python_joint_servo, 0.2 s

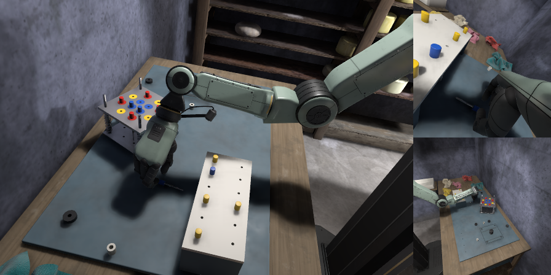R joints -8 33 66 34 -84 -66, 687 202 917, 0 0 -100, 27 96 0, 10, tips 22 36 128, 23 77 131, 8 52 89, -13 48 80. Torso joints 732. Base. Camera 547 664 1493, 5 -75 -66, -98 -17 12
arm.servo_j([-0.131, 0.583, 1.151, 0.588, -1.466, -1.149])
arm.gripper.move(0.010)
arm.move_thumb(0.022, 0.036, 0.128)
arm.move_index(0.023, 0.077, 0.131)
arm.move_middle(0.008, 0.052, 0.089)
arm.move_ring(-0.013, 0.048, 0.080)
torso.move(0.732)
base.move(0.000, 0.000, 0.000)

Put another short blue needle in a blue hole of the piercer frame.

arm.servo_j([-0.132, 0.590, 1.202, 0.586, -1.517, -1.116])
arm.move_thumb(0.022, 0.035, 0.128)
arm.move_index(0.023, 0.077, 0.130)
arm.move_middle(0.008, 0.052, 0.090)
